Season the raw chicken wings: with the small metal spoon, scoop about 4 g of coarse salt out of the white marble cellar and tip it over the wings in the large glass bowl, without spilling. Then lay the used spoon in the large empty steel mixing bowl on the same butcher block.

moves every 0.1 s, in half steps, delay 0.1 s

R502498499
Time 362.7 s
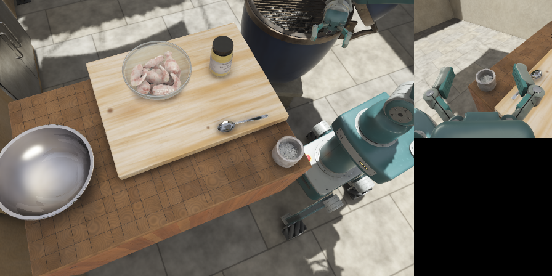C566 R590639383467507406406509533070

R497502497502502499500
R489508493503506497493
R480516489507512494500
R472524483510518493486
R465530479514524492500
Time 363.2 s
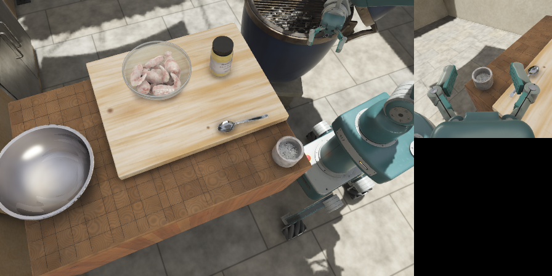C566 R587643381462511408409510539061

R460536477515526489493
R457540475515528489500
R457540475515530489492
R457540475517530487500
R457540475517530487493
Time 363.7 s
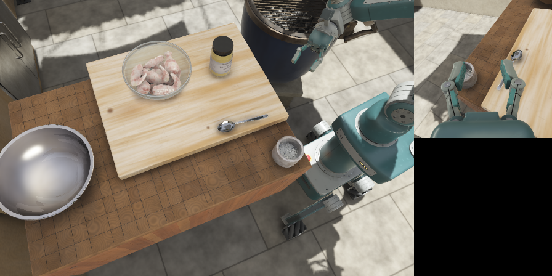C566 R576653374443528423422512562043

R456542473517530488500
R455544474515530489494
R455548474515528487500
R455550474517528487496
R453556475517530488500
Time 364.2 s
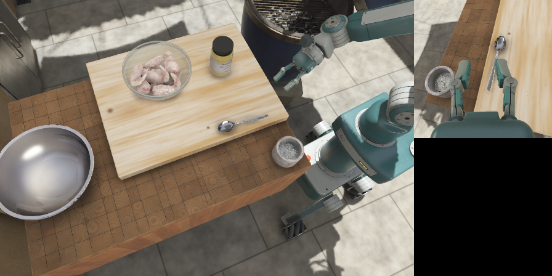C566 R562668366429547448444508583028

R450564473515530489500
R455566474514526490500
R462562478512520492500
R472552483508516493500
R481538487505512494500
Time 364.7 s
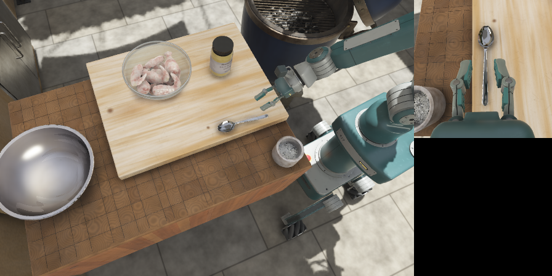C566 R551684360425558470463501593028

R489520493503506497500
hold
hold
hold
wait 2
R502494501
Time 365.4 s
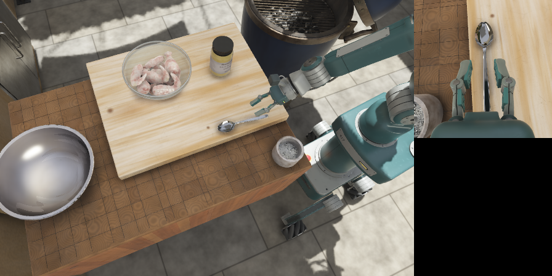C566 R550687359425560473466500594028

R502492501
hold
hold
R501500502
R501514502
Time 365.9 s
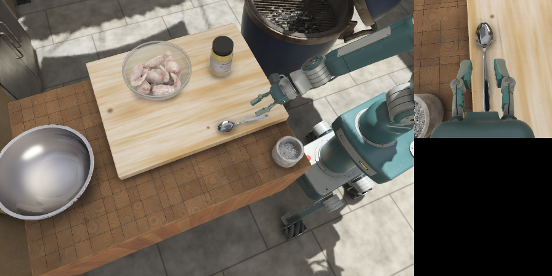C566 R550687359425560473466500594028

R498528501500500500497
R496544499
R494554500
R494556500
R494550500
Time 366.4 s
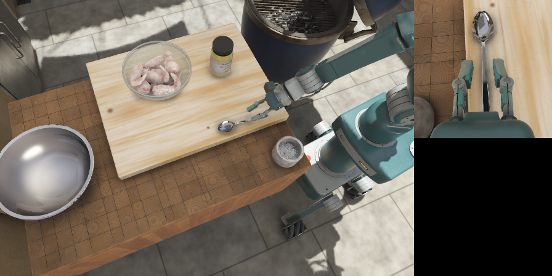C566 R548699359425560473466500594025

R493538498
R495526497
R498512501
hold
hold
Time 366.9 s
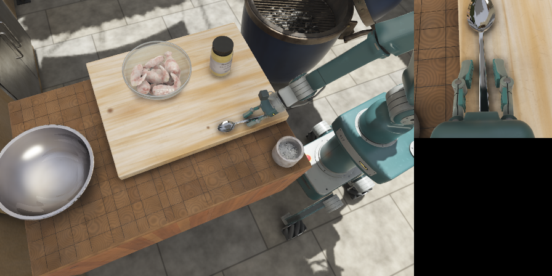C566 R547706358425560473466500594025

R502496499500500500475
R502496499
hold
hold
hold
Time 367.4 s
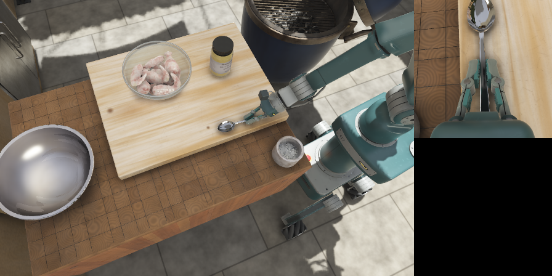C566 R547706358425560473466500594007

hold
R506480507500498500500
R510462514502496499500
R520442523502494499500
R527432534501490498500
R538438549503482497500
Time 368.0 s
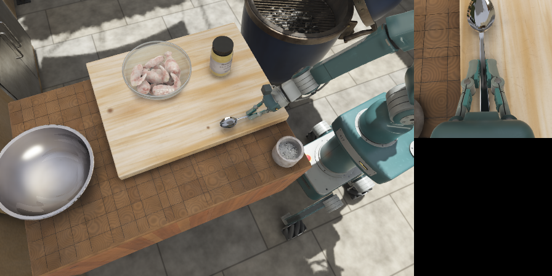C566 R549699361426561471463499593007

R544452564503478495500
R552466574504474493500
R559474585506472492500
R563482590506470492500
R565488591504468493500
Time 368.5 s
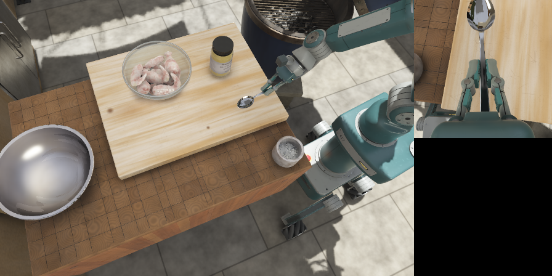C566 R563687381438566458443499582007

R561494586504470493500
R557498577504474493500
R545500558503480495500
R531502541501486498500
R517502522502492499500
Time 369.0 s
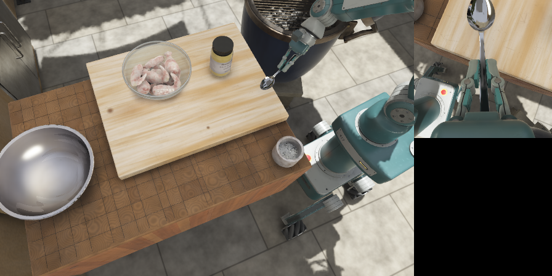C566 R577686400452570447426500567007

R507498508
hold
hold
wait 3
R501498498
hold
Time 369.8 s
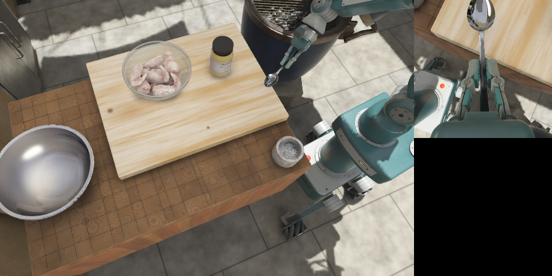C566 R578687402454571447424500565007

hold
R500498500
B501502498
B502508492
B504517483
B507526474
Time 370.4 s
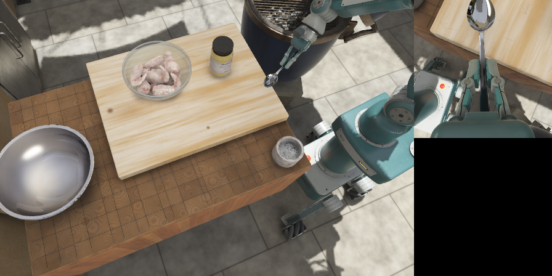C566 R578687403453571447425500567007

B510534466
B512541459
B514548452
B516553446
B518557441
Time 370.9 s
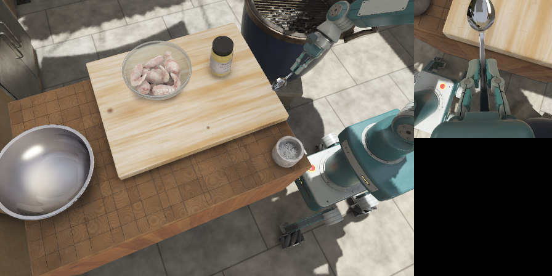C566 R589687395445571455436500577007

B520560436
B521563433
B522566431
B522568430
B522568430
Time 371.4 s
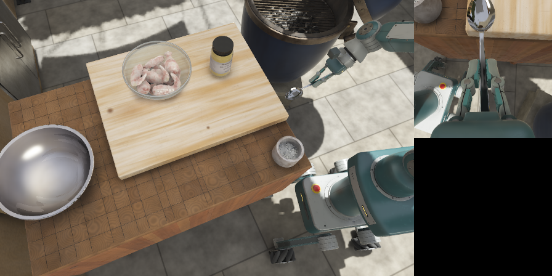C566 R602687381436571470457500590007

B521566431
B521564433
B520561436
B518557441
B516552446
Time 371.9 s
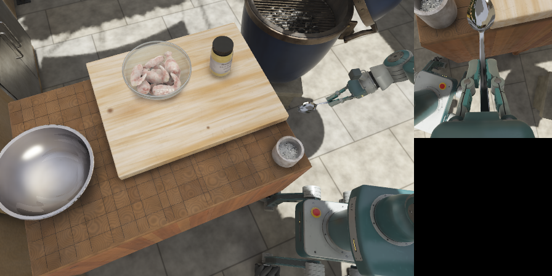C566 R611687365431571485478500598007

B514546452
B512540458
B509533466
B507525474
B505517483
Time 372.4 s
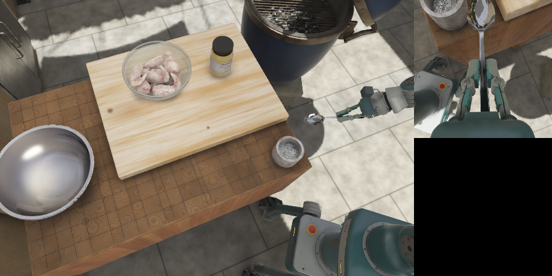C566 R615687351429571498496500600007

B502509491
B501504495
B504507491
B509515482
B515524473
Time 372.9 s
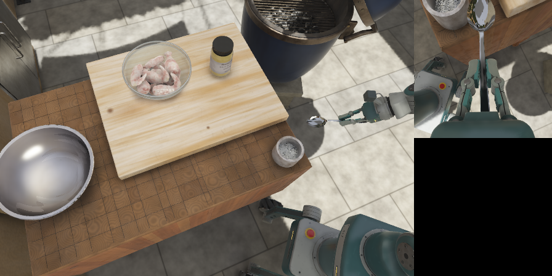C566 R616687350429571500501500600007

B519532464
B523539456
B527543448
B531547442
B534550437
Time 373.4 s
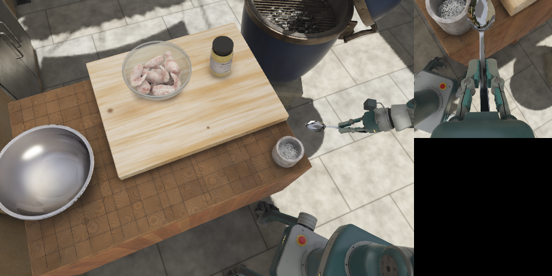C566 R614687342430571510514500599007

B536553433
B538556430
B539558427
B539559427
B539558428
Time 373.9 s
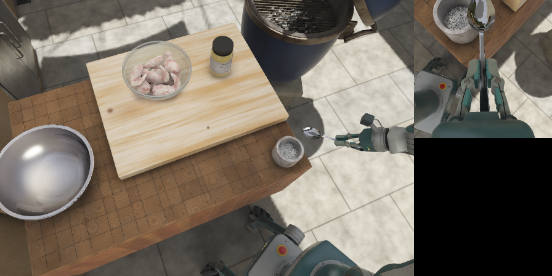C566 R608687331435571528539500592007

B538556430
B536554433
B534551436
B531547442
B527542448
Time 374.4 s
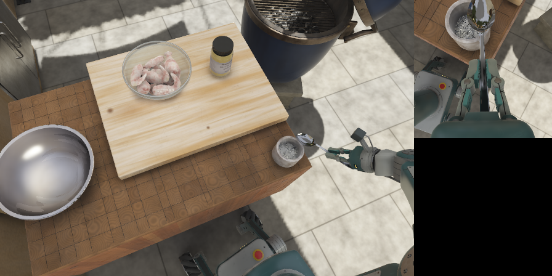C566 R599687321445571545563500578007

B522536456
B518529463
B514523472
B510516481
B505508490
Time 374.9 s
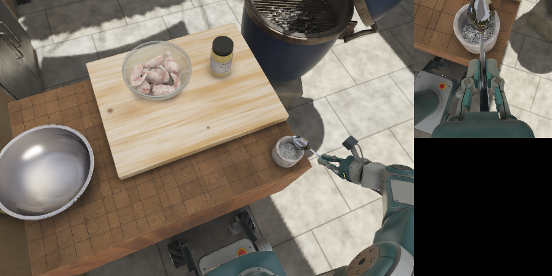C566 R594687317452571552573500568007

hold
hold
hold
hold
hold
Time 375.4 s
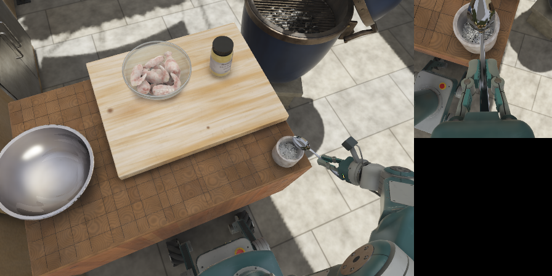C566 R594687317452571552574500567007

R499496498497500497500 B500500500
R499492498491500492500
R498490499485500486500
R494488500480500481500
R492488500477500478500
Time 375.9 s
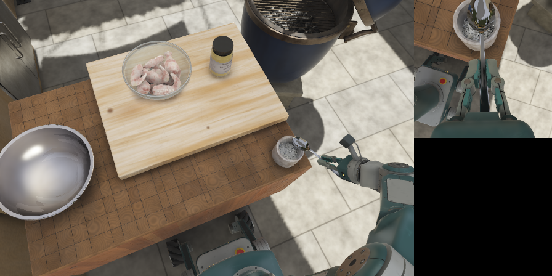C566 R593686317458578546574500567007

R490486503474498476500
R489488503474498475500
R487490506474500475500
R485492507474500475500
R486496508474500475500
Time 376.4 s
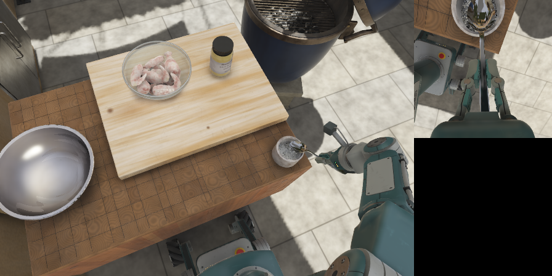C566 R591684318476593527573499568007

R485504511474500476500
R485512511477500480500
R488524508483500484500
R491534505491500490500
R495534504
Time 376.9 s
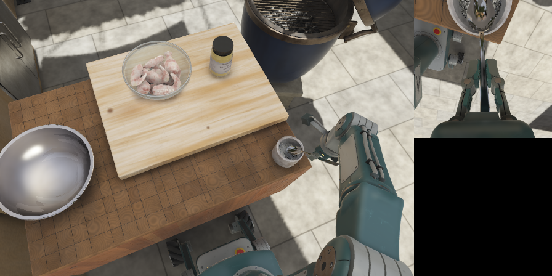C566 R587688321497600505572499569007

R499530502506500505500
R497522503512500511500
R495516504514500512500
R493508504512500511500
R493498506509500508500
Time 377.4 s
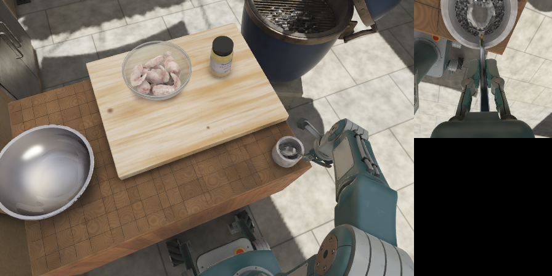C566 R586695322490599513573498569007

R495488504502500501500
R497478503496500495500
R498472501494500493500
R498472501492500494500
R499474498
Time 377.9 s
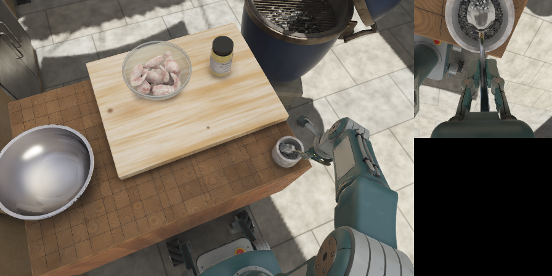C566 R585691323491599512573498569007

R501474496498500499500
R504476493500500500500
R506480492505500503500
R509490489511500509500
R512500486515500514500
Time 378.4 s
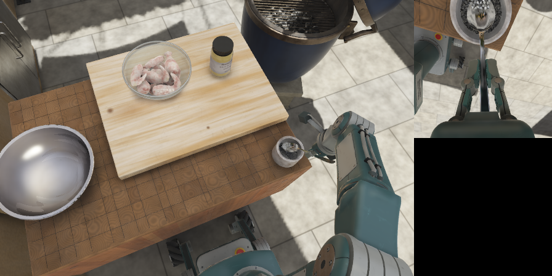C566 R585686322492599511573498569007

R514510483520500519500
R514516483526500524500
R514518483526500525500
R512520486528498525500
R511522488528498523500
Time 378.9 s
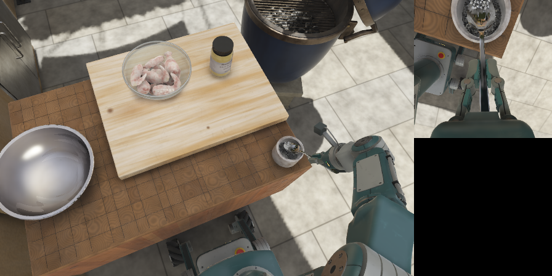C566 R589690318471590532573499568007

R509522489528500523500
R507520489526500525500
R506520492526500525500
R505520494525500522500
R503516495522500518500
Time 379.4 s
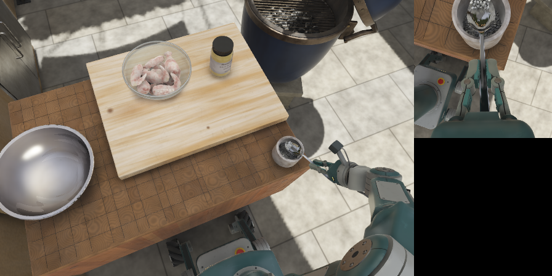C566 R591695316454573551573499568007

R501510498517500514500
R501506498511500509500
R499502498506500505500
hold
hold
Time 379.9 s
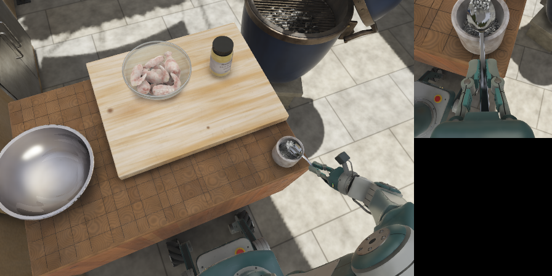C566 R592699316447560560574498568007

R499498498
hold
hold
R487486506500498500500
R476474516500494500500
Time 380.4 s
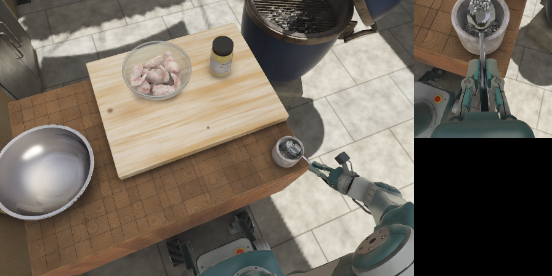C566 R592699316447560560574498568007

R461460529500492500500
R449450538501492502500
R439440546501490502500
R432436550500488500500
R424440554502486499500
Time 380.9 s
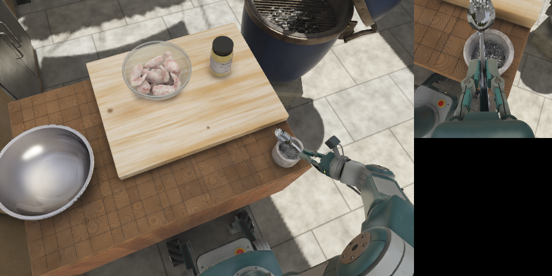C566 R581689324442560555569499573007

R421450557502486499500
R420460560501484498500
R419466562501484496500
R417474563499484496500
R415478563499484496500
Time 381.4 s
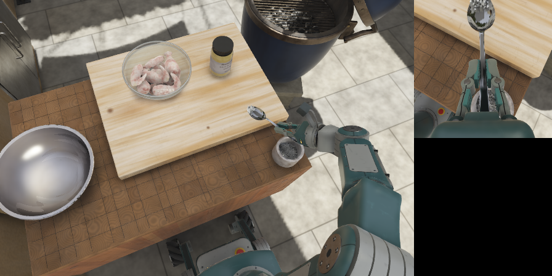C566 R559677340437562547558497582007

R415482565501484496500
R415486565501484496500
R417490565501484496500
R417492565501484496500
R417490565500484494500
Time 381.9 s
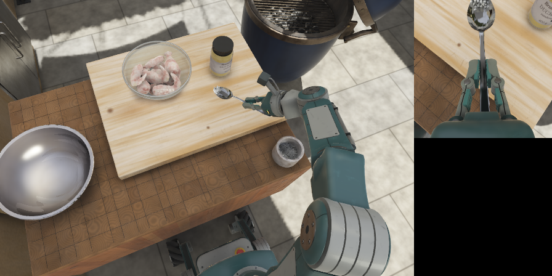C566 R534673359433565536543495590007

R415490565500484492500
R417488565501484489500
R417486565502482485500
R420482562502482480500
R425478556501482477500
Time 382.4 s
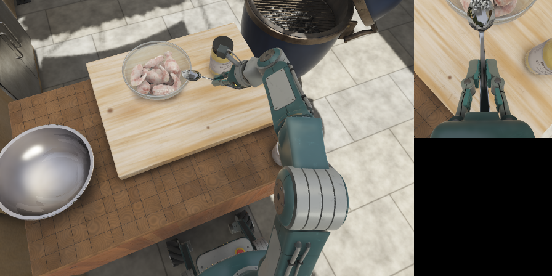C566 R511670376436573525527491596007

R442474543504484472500
R461474529505488467500
R472472517507490467500
R476474511507490467500
R479472506508490464500
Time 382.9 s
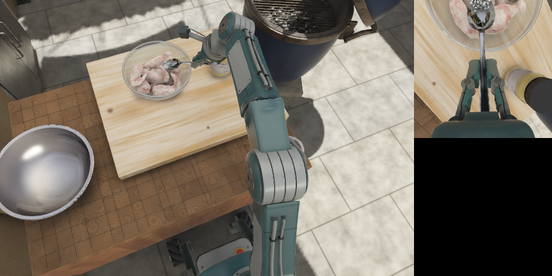C566 R498664386456588521511482598007

R479474506508490464500
R478474504509490466500
R478478503509490466500
R477478501511490467500
R477480501511490467500
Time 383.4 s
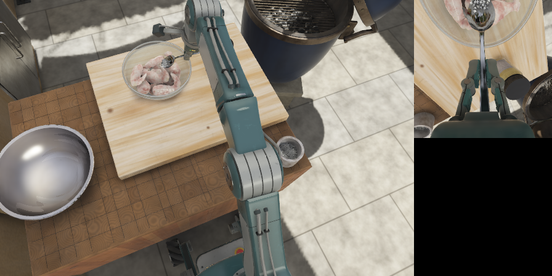C566 R492658387482595525496474596007

R477480499511490467500
R474482497510492465500
R474482495513490467500
R472486496513490467500
R473486494513490467500
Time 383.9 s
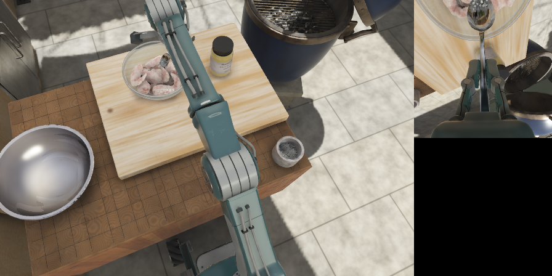C566 R485654387508593535478468592007

R471490494514490469500
R475490493515490473500
R479492494511492476500
R486492494509496481500
R491496497505496488500
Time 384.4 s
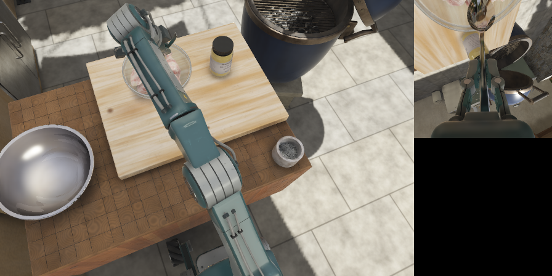C566 R478652386529583548460465585007

R498496499503498495500
hold
hold
R503496497500500500500
hold
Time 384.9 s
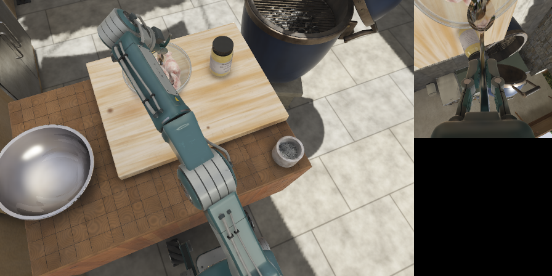C566 R476652386533580550457465583007

R501496496
R492496488497498503500
R480496475492498509500
R465494460488496514500
R453494447483496520500
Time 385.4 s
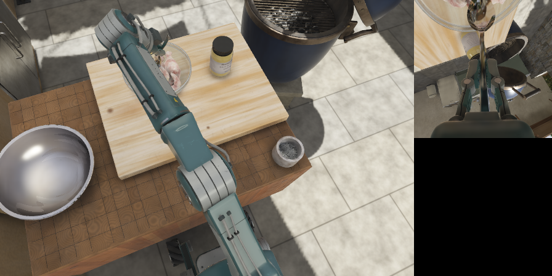C566 R473652382530583547457467584007

R442494438478494523500
R434496432476492526500
R431500429476492526500
R430504427475494526500
R427512426475494526500
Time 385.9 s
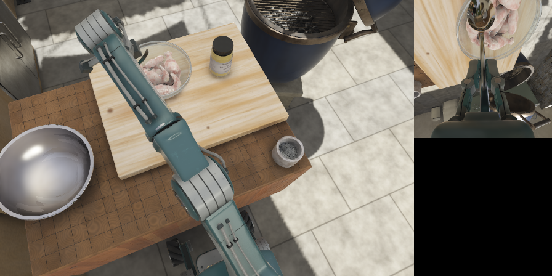C566 R455652365508595530458476588007

R426516426475492528500
R426522428477492528500
R427526430476494526500
R426530428476494526500
R427534430476494526500
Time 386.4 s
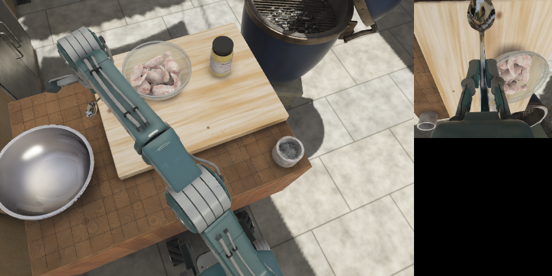C566 R435658345484598508458486589007

R429538432478494523500
R430542433480494523500
R432546435482494522500
R435550438481494520500
R441556445484496517500
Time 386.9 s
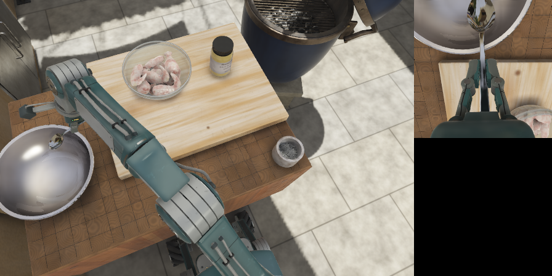C566 R416670327465593488455494589007

R448564451488496514500
R458570458491498511500
R469572467494498508500
R477570473
R482566480499500502500
